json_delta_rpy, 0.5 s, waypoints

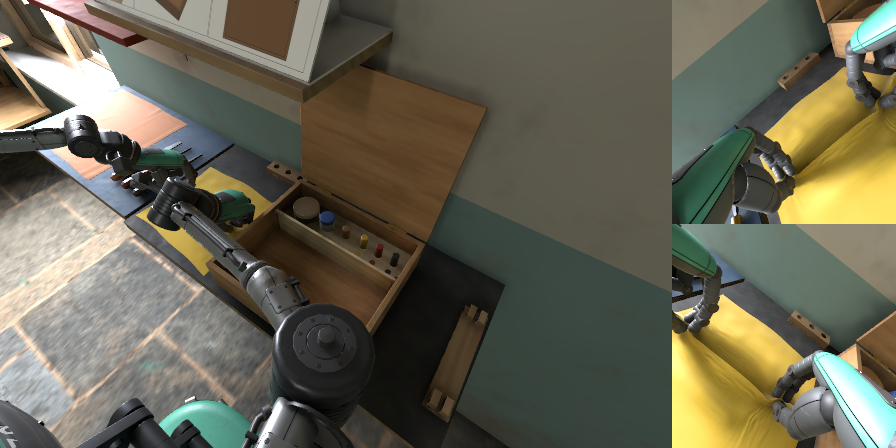R 492 195 15, 0 10 -100, 99 11 1, 3, tips 16 40 122, 24 56 124, 7 60 124, -10 43 56, -22 42 51. L 495 362 16, -2 -9 -100, -98 17 1, 1, tips 16 -42 122, 23 -55 124, 6 -60 123, -10 -43 56, -22 -42 51. Base. Camera 262 -227 566, 52 34 -78, 57 -82 3

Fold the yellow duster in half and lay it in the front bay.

{"right": {"position": {"x": -0.1, "y": 0.2, "z": 24.6}, "grip": 0.00, "thumb": {"thumb_x": 0.1, "thumb_y": 2.7, "thumb_z": -1.0}, "index": {"index_x": -0.5, "index_y": -2.5, "index_z": -0.9}, "middle": {"middle_x": -0.1, "middle_y": -1.2, "middle_z": -0.4}, "ring": {"ring_x": -0.2, "ring_y": -0.5, "ring_z": 0.3}, "little": {"little_x": 0.4, "little_y": 0.0, "little_z": 0.3}}, "left": {"position": {"x": 0.1, "y": -0.4, "z": 24.6}, "rotation": {"roll": 0.0, "pitch": -0.1, "yaw": 0.0}, "grip": 0.00, "thumb": {"thumb_x": -0.1, "thumb_y": -2.6, "thumb_z": -0.7}, "index": {"index_x": -0.4, "index_y": 2.3, "index_z": -0.9}, "middle": {"middle_x": 0.0, "middle_y": 0.9, "middle_z": -0.3}, "ring": {"ring_x": -0.3, "ring_y": 0.5, "ring_z": -0.3}, "little": {"little_x": 0.4, "little_y": 0.0, "little_z": -0.1}}, "base": {"forward": 0.0, "left": -0.1, "turn_left": 0.0}}
